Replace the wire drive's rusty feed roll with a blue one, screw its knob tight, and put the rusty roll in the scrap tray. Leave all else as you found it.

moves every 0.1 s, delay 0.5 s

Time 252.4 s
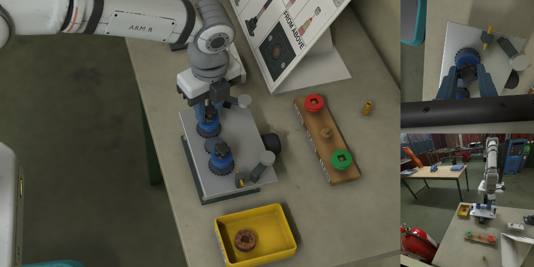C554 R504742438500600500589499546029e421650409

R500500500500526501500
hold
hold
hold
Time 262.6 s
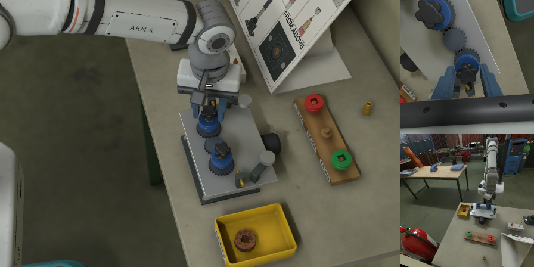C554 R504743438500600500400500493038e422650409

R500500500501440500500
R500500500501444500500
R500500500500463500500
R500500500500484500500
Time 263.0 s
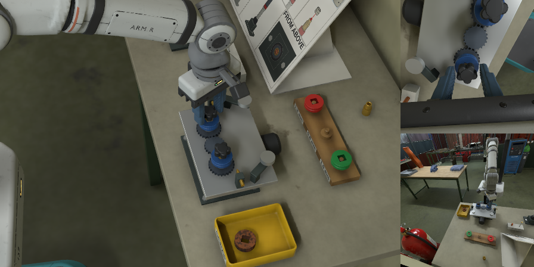C554 R504743438500600500431500428038e422650409

hold
R500500499500500500482
hold
hold
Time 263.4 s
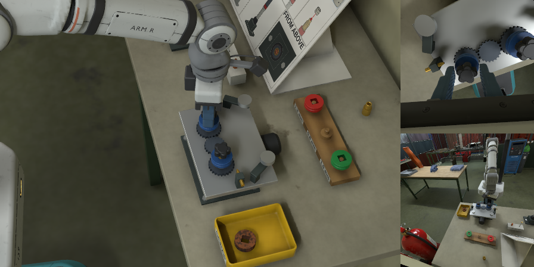C554 R504743438500600500506500400038e422650409

hold
hold
hold
R500499500500504500500
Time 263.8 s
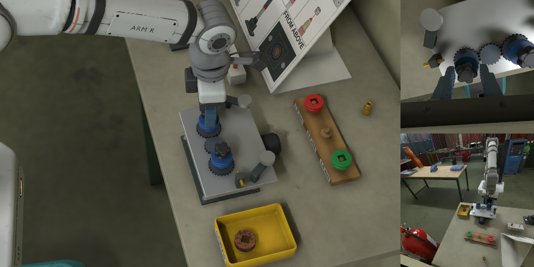C554 R504743438500600500509500400038e422650409

R499499500500523500500
R499499500500545499500
R499499500500558500500
R499499500500560500500
R499499500500560500500
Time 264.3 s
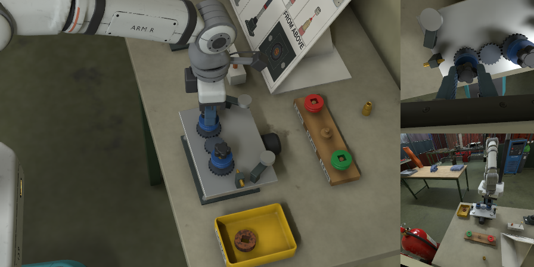C554 R504743438500600500509500400029e422650409

R499499500500560500500
R499499500500560500500
R499499500500560500500
R500499500500560500500
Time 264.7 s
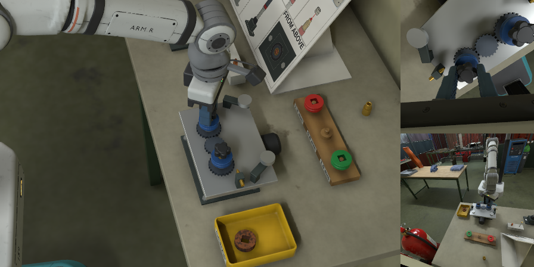C554 R504743438500600500459500409029e422650409

R500499500500561500500
R500499500500561500500
R500499500499560500500
R500499500500560500500
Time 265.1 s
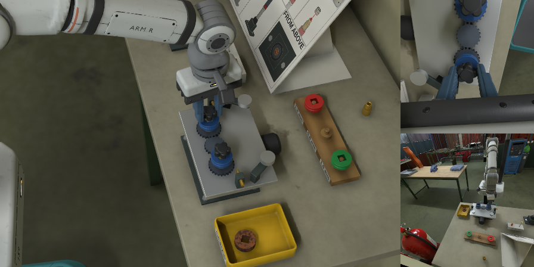C554 R504743438500600500405500468029e421650409

R500499500500560500500
R500499500500560500500
R500499500500560500500
R500499500500561500500
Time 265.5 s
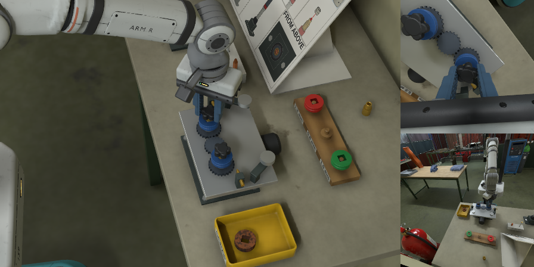C554 R504743439500600500413500549029e421650409

R500499500500561500500
R500499500500560500500
R500499500500560500500
R500499500500560500500
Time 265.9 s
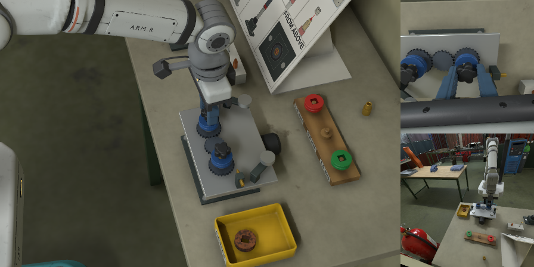C554 R504743439500600500477500597029e422650409

R500499500500560500500
R500499500500560500500
R500499500500561500500
R499499500500561500500
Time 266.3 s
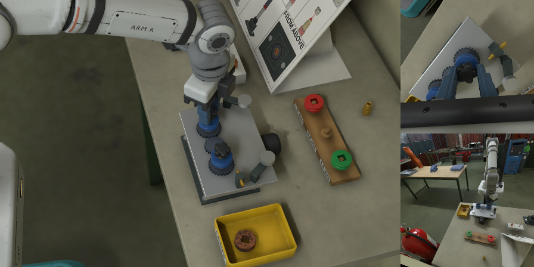C554 R505743439500600500565500576029e422650409

R499499500500560500500
R499499500500560500500
R499499500500557500510
R499499500500538500509
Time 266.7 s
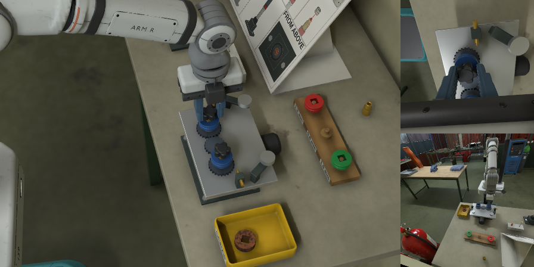C554 R505743438500600500600500503029e422650409

hold
hold
hold
hold
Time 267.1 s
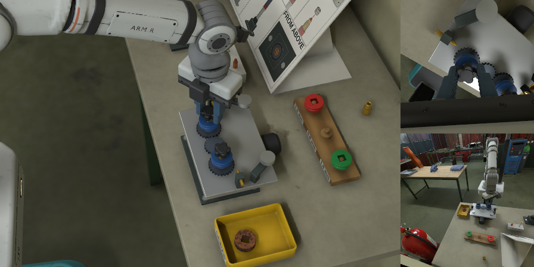C554 R504743438500600500577500436029e422650409

R500500500500478500500
R500500500500455500500
R500500500500443500500
R500500500500442500500
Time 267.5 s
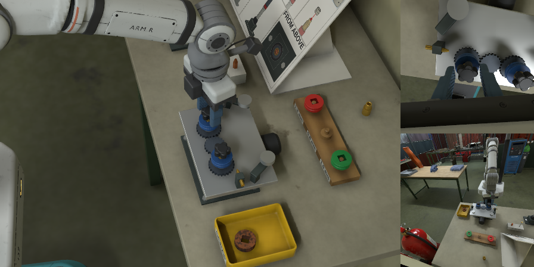C554 R504743438500600500551500414038e422650409

R500500500500442500500
R500500500500442500500
R500500500500442500500
R500500500500442501500
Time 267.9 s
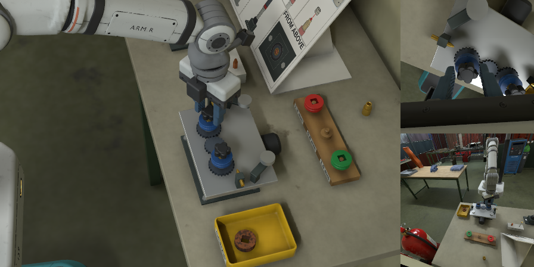C554 R504743438500600500585500448038e422650409

R500500500500442501500
R500500500500442500500
R500500500501442500500
R500499500500442500500
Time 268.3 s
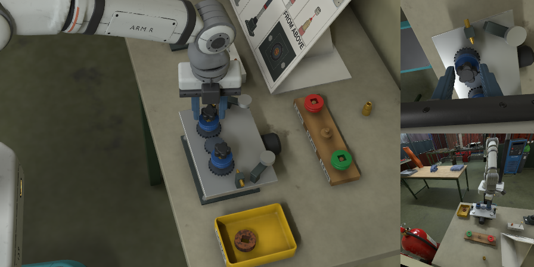C554 R504743438501600500599499515038e422650409

R501500500500442500500
R500500500500441500500
R500500500500442500500
R500500500500442500500
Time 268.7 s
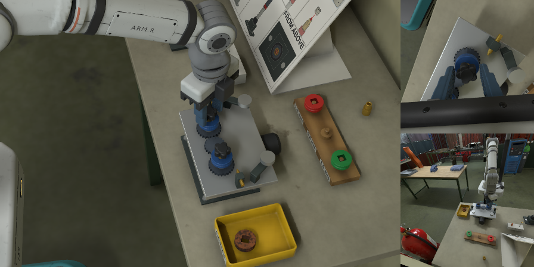C554 R504743438500600500558500582038e422650409

R500500500500442500500
R500500500500442500500
R500499500500442500500
R500499500500442500500
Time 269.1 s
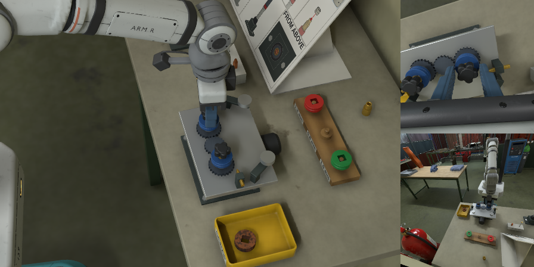C554 R505743438500600500480500598038e422651409

R500500500500442500500
R500500500500445500500
R500500500500464500500
R500500500500485500500
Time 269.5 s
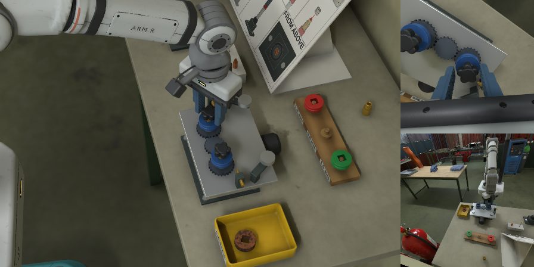C554 R505743438500600500416500554038e422651409

hold
R500500500500500500482
hold
hold
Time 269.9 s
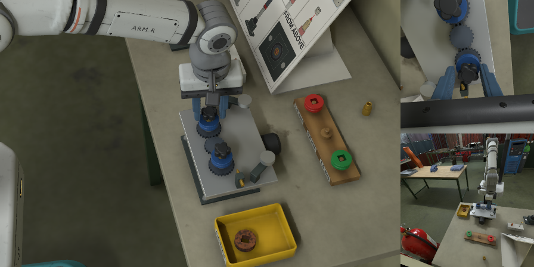C554 R505743438500600500402500481038e422651409

hold
hold
hold
R500499500500504500500
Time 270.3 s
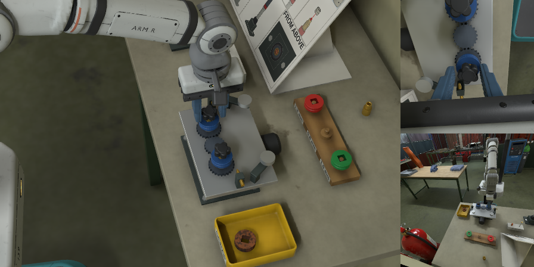C554 R505743438500600500403500475036e422651410

R500499500500521500500
R500499500500541500500
R500499499500552500500
R500499499500555500500
R500499499500555500500
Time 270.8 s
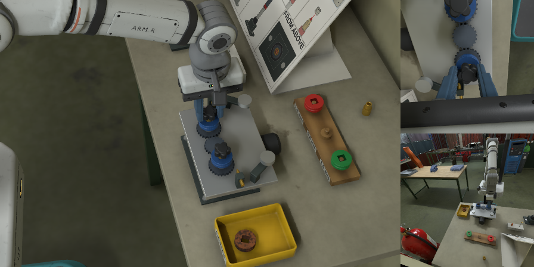C554 R505743438500600500403500477029e422651409

R500499499500555500500
R500499499499555500500
R500499500499556500500
R500499500500556500500
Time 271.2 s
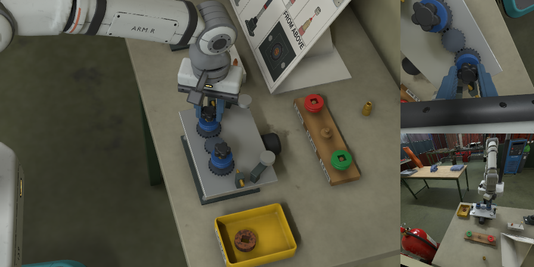C554 R505743438500600500405500530029e422651409

R500499500500555500500
R500499500499555500500
R500499500499555500500
R500499500500555500500
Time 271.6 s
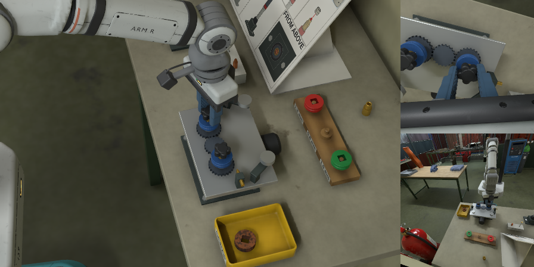C554 R504743438500600500461500592029e422650409

R500499500500555500500
R500499500499555500500
R500499500500555500500
R500499500500555500500
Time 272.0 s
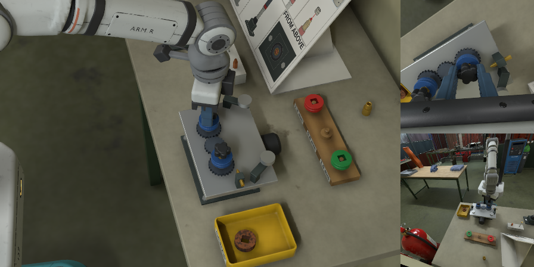C554 R504743438500600500526500597029e422650409

R500499500500555500500
R500499500500550500500
R500499500500544501500
R500499500500536501500
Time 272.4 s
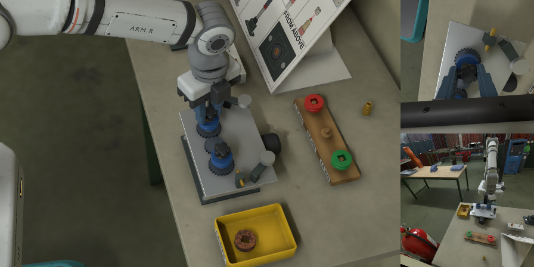C554 R504743438500600500585500552029e422650409

R500499500500529500500
R500499500500522500500
R500499500500517500500
R500499500500511500500
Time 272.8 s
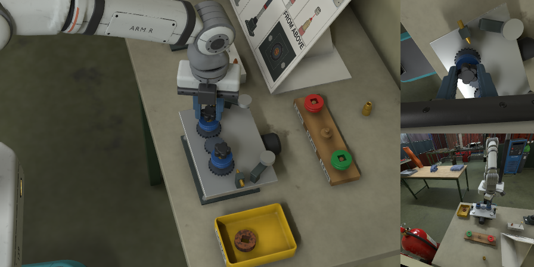C554 R504743438501600500599500483029e422650409

hold
hold
hold
R499499499500502500521
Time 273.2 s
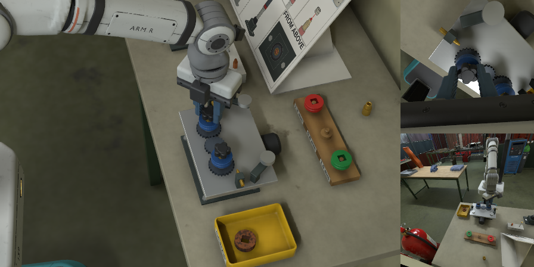C554 R504743439500600500586500449029e422650409

hold
hold
R500500500
hold
hold
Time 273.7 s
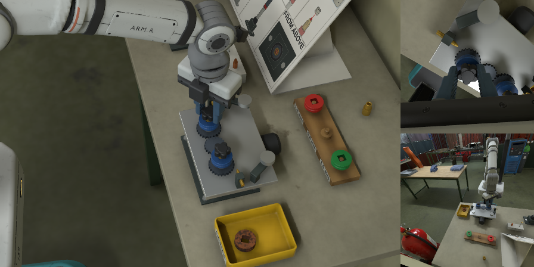C554 R504743439500600500583500444029e422650409

R500495500
R500486500
R500477500501500496505
R499472500504500488500
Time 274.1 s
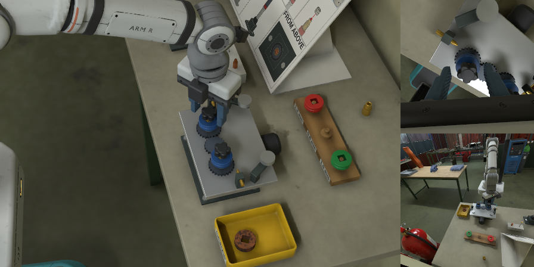C554 R504743438500600500582500443050e422650409

R495466498507500480511
R489460496509500476500
R485457494509500475506
R484460495508500476500
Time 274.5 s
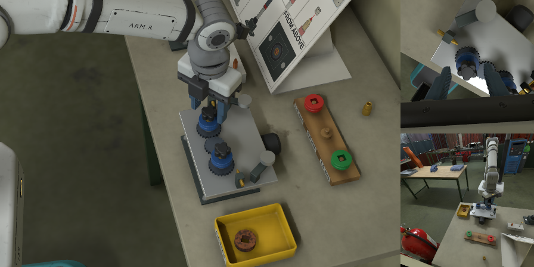C554 R504740438501600500582500443050e421650409

R486466495507500479500
R490474497506500484500
R494484497504500490500
R498493499
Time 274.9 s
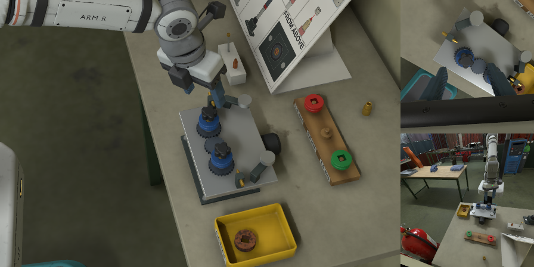C554 R501724437531594511579481442068e398642401

R500499500500500499503
hold
hold
hold
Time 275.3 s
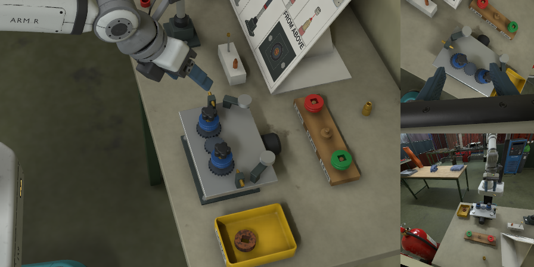C554 R497713436552584518573468440068e382640396

hold
hold
hold
hold
hold
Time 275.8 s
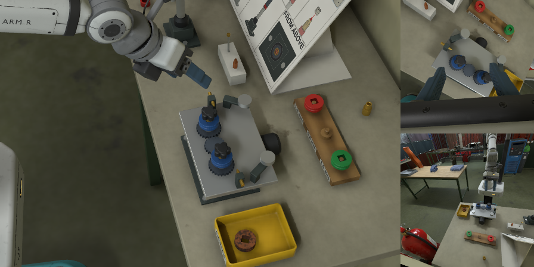C554 R496712436553582519572467440068e380640395

hold
hold
hold
hold
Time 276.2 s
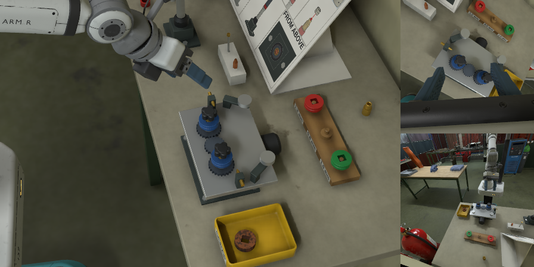C554 R496712436553582519572467440071e380640395

hold
hold
hold
hold
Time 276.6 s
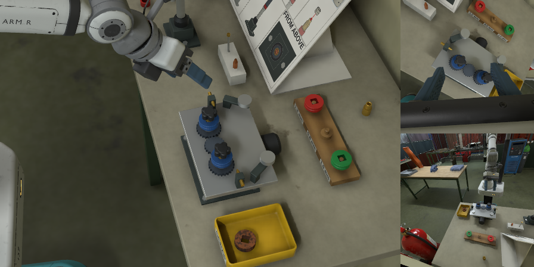C554 R496712436553582519572467440071e380640395

hold
